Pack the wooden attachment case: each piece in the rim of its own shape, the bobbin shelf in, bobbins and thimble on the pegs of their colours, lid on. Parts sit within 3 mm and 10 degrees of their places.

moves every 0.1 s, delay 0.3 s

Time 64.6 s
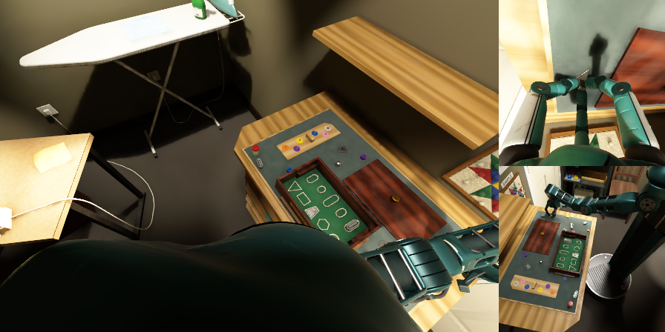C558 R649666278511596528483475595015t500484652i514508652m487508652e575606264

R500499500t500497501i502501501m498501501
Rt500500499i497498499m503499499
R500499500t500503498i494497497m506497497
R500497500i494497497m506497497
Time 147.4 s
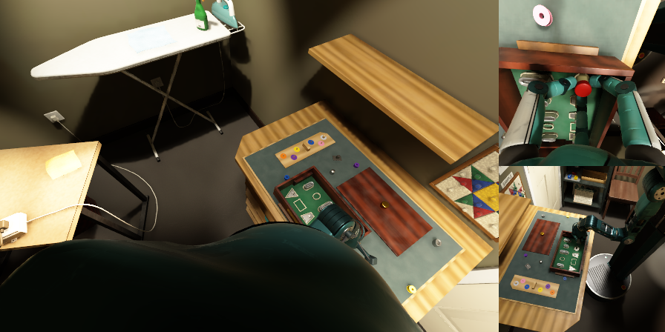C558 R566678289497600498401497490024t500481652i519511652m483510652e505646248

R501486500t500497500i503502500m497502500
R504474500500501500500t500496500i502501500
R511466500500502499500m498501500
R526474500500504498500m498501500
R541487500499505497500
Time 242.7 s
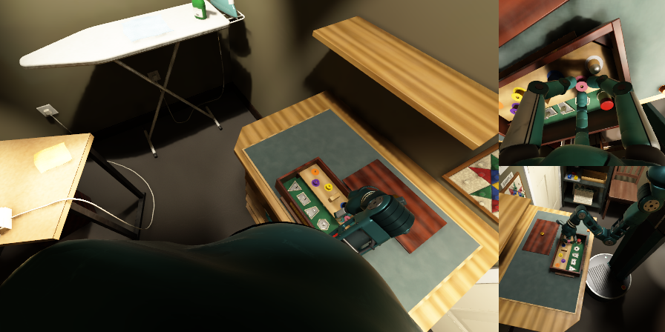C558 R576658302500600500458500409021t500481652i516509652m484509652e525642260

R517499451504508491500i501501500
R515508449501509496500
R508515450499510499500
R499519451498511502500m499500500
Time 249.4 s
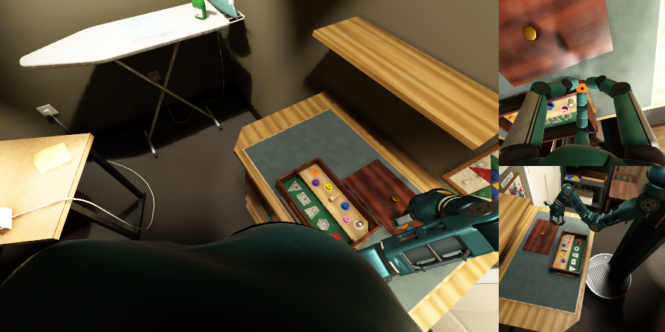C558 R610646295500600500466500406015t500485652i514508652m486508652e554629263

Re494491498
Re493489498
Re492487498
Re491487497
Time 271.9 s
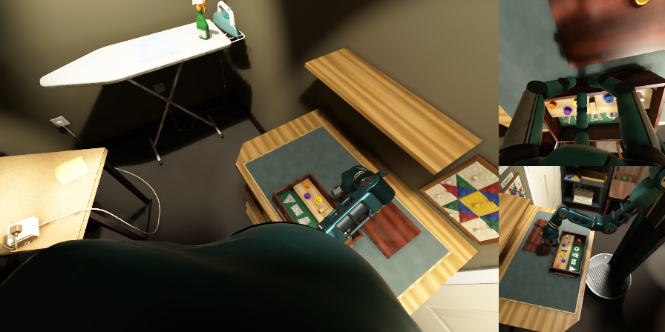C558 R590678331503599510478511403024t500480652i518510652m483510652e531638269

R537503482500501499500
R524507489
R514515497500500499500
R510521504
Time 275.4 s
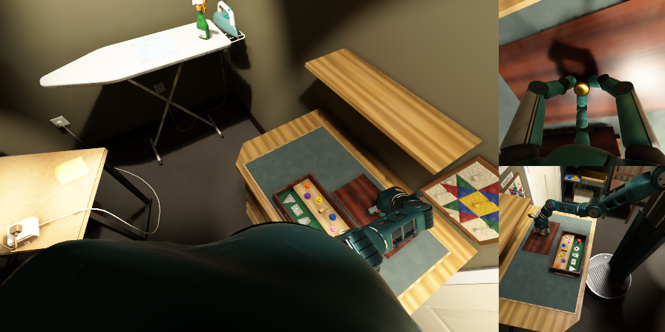C558 R624694322507599510476512404023t500481653i518510653m483510653e558623272

Rt500526484
R500498501
R500496501
R500494500
R500493499
R500493499
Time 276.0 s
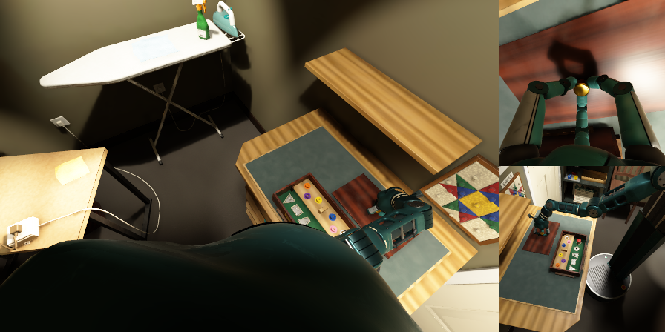C558 R624695322506599510476511404019t500482651i515509651m485509651e557623272

R500494500
hold
hold
hold
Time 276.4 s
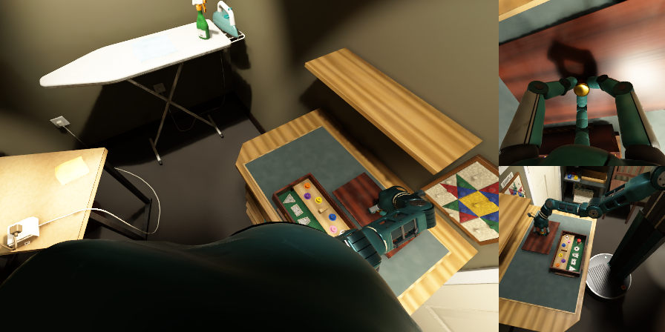C558 R624692322507599510476512404019t500482651i515509651m485509651e557624272

R498497499
R496496498
R491494495
R488490493
R487483492
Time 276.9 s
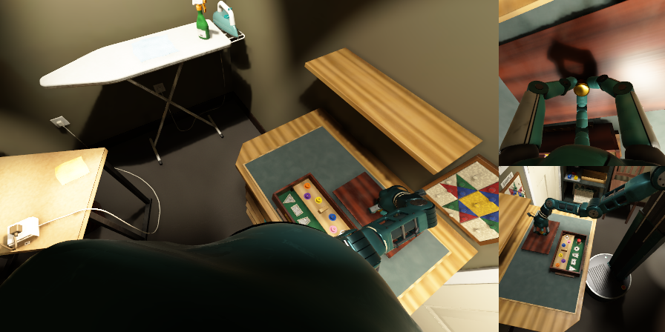C558 R623691322507599510476512404019t500482651i515509651m485509651e556624271

R489476493
R492472495
R493472498
R485481499500500501500
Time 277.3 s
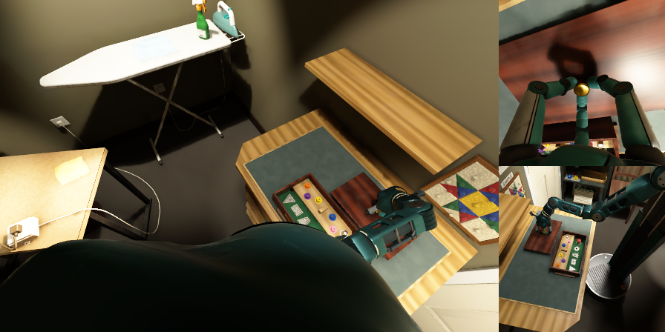C558 R619687319507599510476512404019t500482651i515509651m485509651e551629269

R473492499500501501500
R458498499500502501500
R446499499499502501500
R441499498
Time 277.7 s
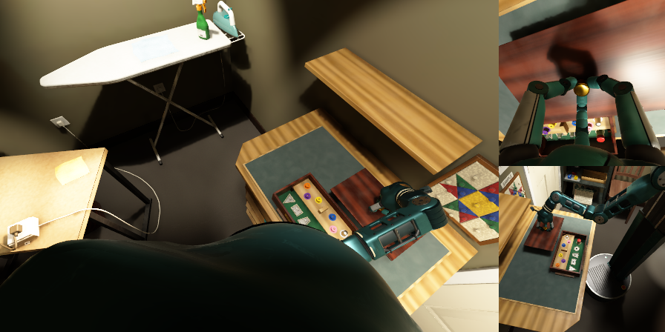C558 R614677318507599511475512404019t500482651i515509651m485509651e547632267

R440499497499501500500
R440499497
R442500498500499501500
R448499498500498501500
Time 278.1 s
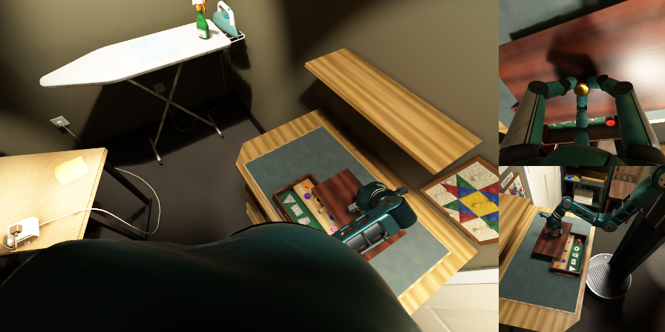C558 R593676317506599510473511404019t500482651i515509651m485509651e530640262

R458499498499498500500
R474499499
R487500500500499501500
R495500500
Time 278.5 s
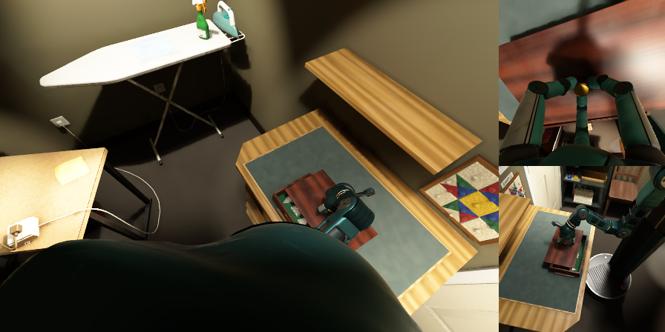C558 R569676316506599509474511404019t500482651i515509651m485509651e513645254

R499500500
hold
hold
hold
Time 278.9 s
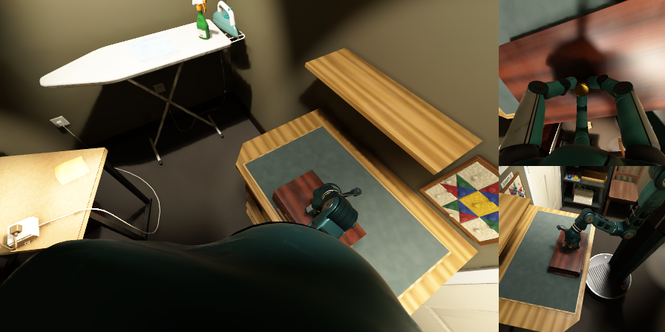C558 R561676315506599509475510404019t500482651i515509651m485509651e509645251

hold
hold
R499501499
R499504499499500499500
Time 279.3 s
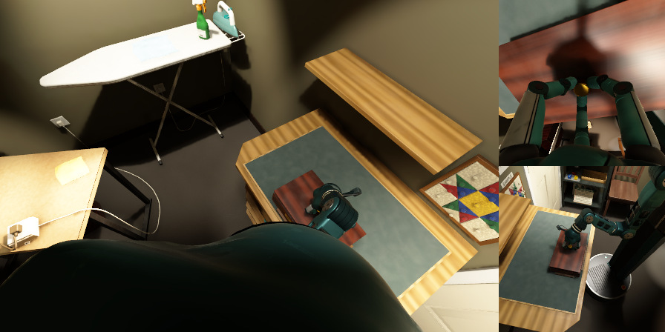C558 R561676316506599509475510404019t500482651i515509651m485509651e509645251

R499505499
R499505500
R500504500
R500504500i468481475
hold
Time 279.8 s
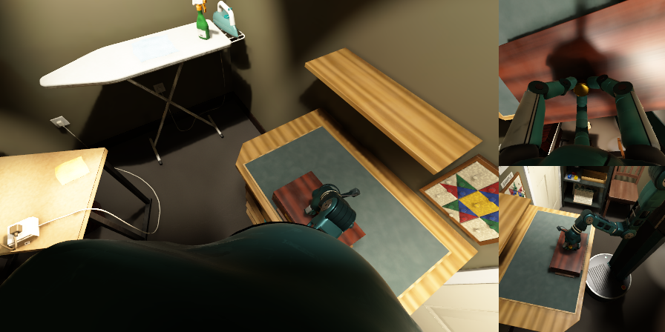C558 R561678315506599508475509404019t500482651i515509651m485509651e508646251

R500501500
hold
hold
hold
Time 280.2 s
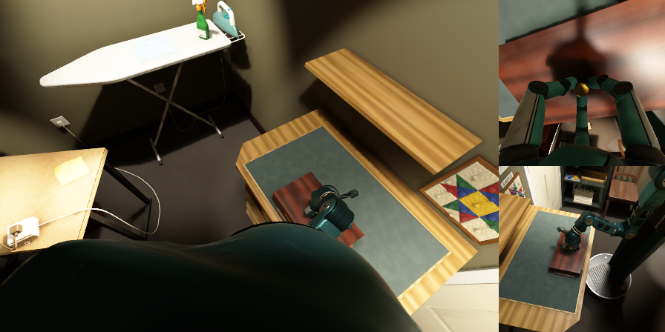C558 R561680315506599508475509404019t500482651i515509651m485509651e508646250

Rt500514493i482489490m518490490
Rt500499500i499500500m501500500
Ri501500500m499500500
R500502500t500499500i501501500m499501500
R500501500t500499499i501501499m499501499
Rt500498500i502501500m498501500
R500498500t500491500i508505500m491505500
R500495500t500485501i513507501m487507501
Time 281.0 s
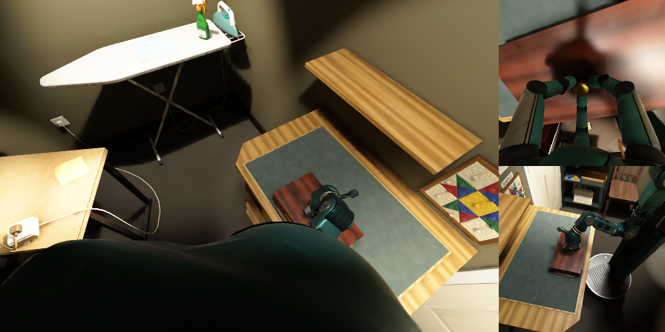C558 R561680315506599508475510404023t500480652i518510652m483510652e508646250

R500489500t500482501i515509501m484509501
R500483500t500483500i515509500m485509500
R500474500t500489500
R500469500
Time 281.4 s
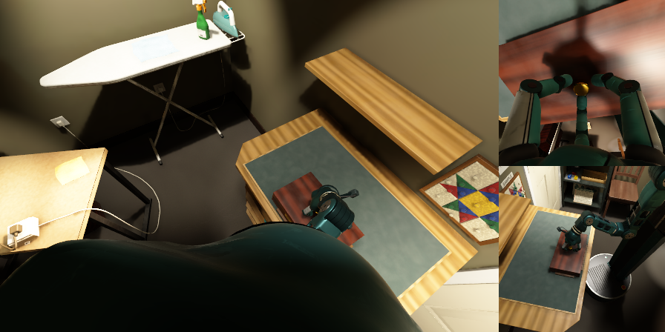C558 R561679315506599508475510404041t500471652i525514652m475514652e508646250

R500469500
R500472500
R500479500
R500486500
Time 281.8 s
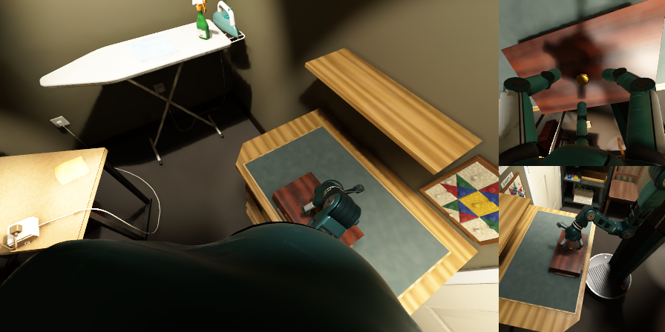C558 R561669315507599508475510404074t500454652i539523652m461522652e511645253

hold
R500498500
hold
hold
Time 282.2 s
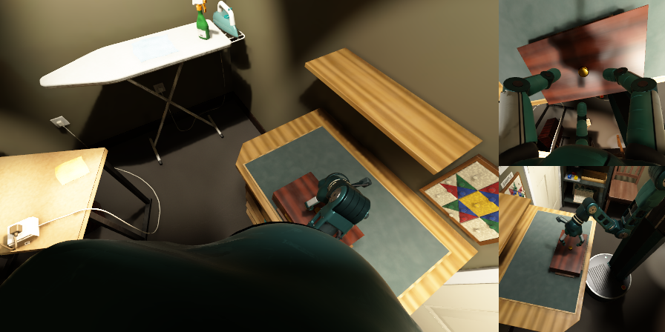C558 R561659315507599508475510404075t500454652i540523652m460523652e515645257

hold
hold
hold
hold
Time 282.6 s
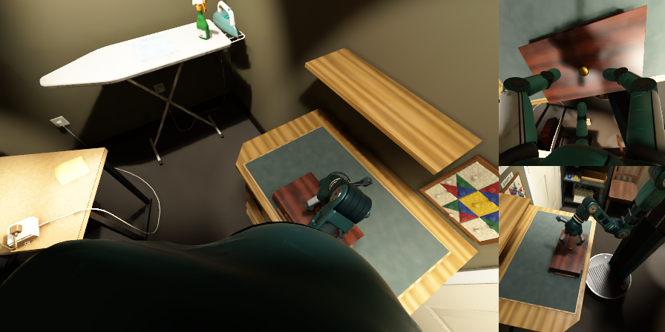C558 R561659315506599508475510404075t500454652i540523652m460523652e515644258

hold
hold
hold
hold
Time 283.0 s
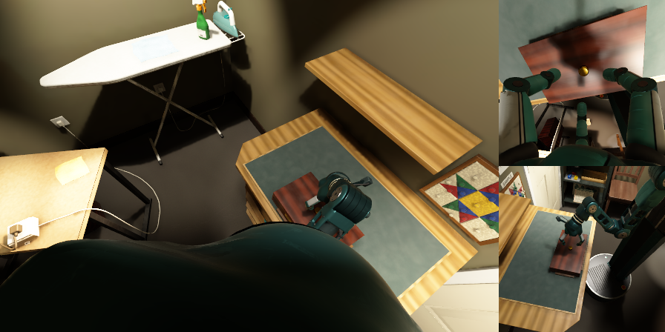C558 R561659315506599508475509404075t500454652i540523652m460523652e515644258

done
